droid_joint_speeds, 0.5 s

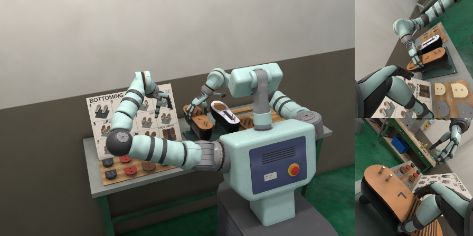R joints 101 30 -49 91 -115 91 144, 492 100 155, 3 1 -100, 0 100 1, 71, tips 12 0 105, 18 81 105, 3 84 106. L joints 67 110 -18 115 -74 87 138, 435 286 249, 0 0 -100, -58 82 0, 81, tips 13 10 103, 18 -89 104, 3 -90 105. Torso joints 119. Base. Camera -710 601 913, 82 -27 -51, -33 -94 -4

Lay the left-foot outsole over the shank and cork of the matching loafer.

[-0.01, 0.01, 0.00, 0.01, -0.01, -0.01, 0.01, 0.03, -0.001, -0.036, -0.002, 0.000, 0.025, -0.003, -0.001, 0.020, 0.000, 0.00, 0.00, 0.00, 0.00, 0.00, 0.00, 0.00, 0.00, 0.000, 0.000, 0.000, 0.000, 0.000, 0.000, 0.000, 0.000, 0.000, 0.000, 0.000, 0.000, 0.000]
